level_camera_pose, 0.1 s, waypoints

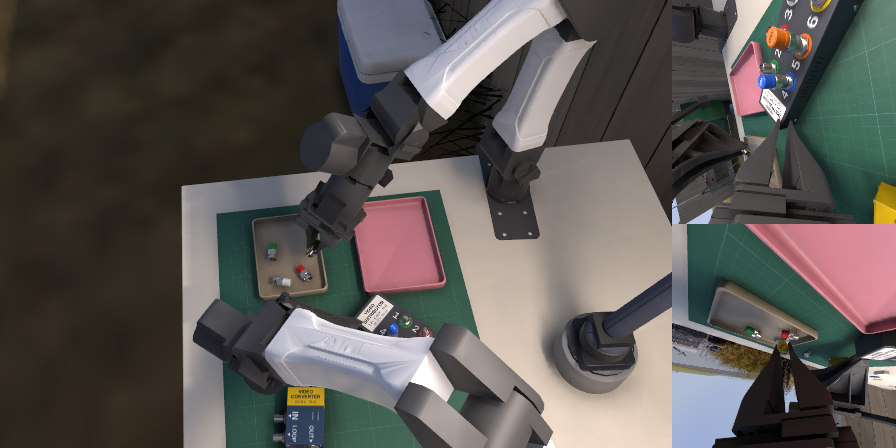R -31 848 542, -50 78 -38, 81 25 -54, 13. L 23 864 417, 36 63 69, -29 78 -56, 12. Camera 1719, 0 83 56, 100 0 0
R492712386450578462581525446013 L506716354536563569471578444012

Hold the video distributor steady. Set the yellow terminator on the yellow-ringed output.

R503706374458586471589546507003 L506716354535564569470577444011
